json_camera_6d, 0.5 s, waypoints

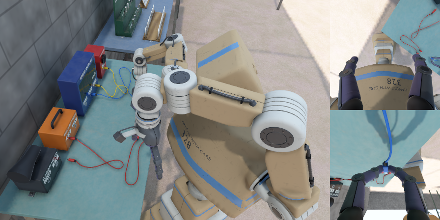R -139 11 1342, -4 97 23, 100 2 9, 6, tips 0 -10 145, 0 12 147. L -54 128 692, -8 70 71, -53 -63 57, 126, tips 0 75 146, 0 -74 147. Base. Camera 1037, 8 -70 -71
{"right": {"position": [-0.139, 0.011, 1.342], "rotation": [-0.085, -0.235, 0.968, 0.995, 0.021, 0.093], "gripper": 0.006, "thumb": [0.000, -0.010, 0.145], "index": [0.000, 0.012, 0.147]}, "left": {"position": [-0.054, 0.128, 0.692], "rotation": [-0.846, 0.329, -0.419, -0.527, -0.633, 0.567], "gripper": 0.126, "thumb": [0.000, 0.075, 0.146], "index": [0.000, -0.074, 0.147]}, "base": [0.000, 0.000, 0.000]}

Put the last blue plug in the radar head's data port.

{"right": {"position": [-0.208, 0.063, 1.245], "rotation": [0.451, -0.161, 0.878, 0.891, 0.141, -0.432], "gripper": 0.000, "thumb": [0.000, 0.024, 0.121], "index": [0.000, -0.038, 0.104]}, "left": {"position": [-0.054, 0.128, 0.692], "rotation": [-0.846, 0.329, -0.419, -0.527, -0.634, 0.567], "gripper": 0.126, "thumb": [0.000, 0.075, 0.146], "index": [0.000, -0.074, 0.147]}, "base": [0.000, 0.000, 0.000]}
